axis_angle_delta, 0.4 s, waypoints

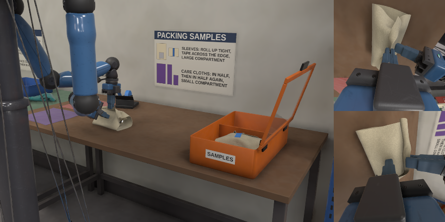R 424 9 61, 82 -4 -57, 57 -3 82, 0. L 461 6 105, -10 0 -100, -99 4 10, 2. Base. Camera -814 -1193 560, 80 53 -27, 55 -83 0

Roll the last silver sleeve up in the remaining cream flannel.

right position: 0.0 0.0 -0.1; gripper: 0.0
left position: 0.0 0.0 0.2; rotation: 0.04 -1.00 0.00 0.4; gripper: 0.2
base: 0.0 0.0 0.0
